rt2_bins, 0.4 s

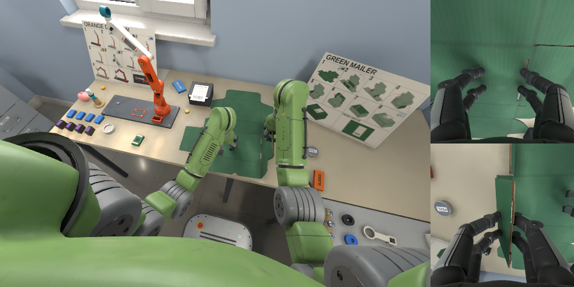R 518 -134 116, 8 -9 -99, -8 99 -10, 0, tips 18 -7 145, 18 6 146, -18 6 146, -18 -6 145. L 483 70 19, 18 -2 -98, -8 100 -3, 60, tips 18 38 146, 18 -38 146, -18 -38 147, -18 38 147. Base. Camera 93 15 717, 48 12 -87, 24 -97 0

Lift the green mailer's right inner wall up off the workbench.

0 128 128 128 128 128 128 255 128 110 138 128 154 144 128 154 145 128 104 142 128 128 128 128 128 128 103 128 128 128 128 128 128 128 128 128 128 128 128 128 128 128
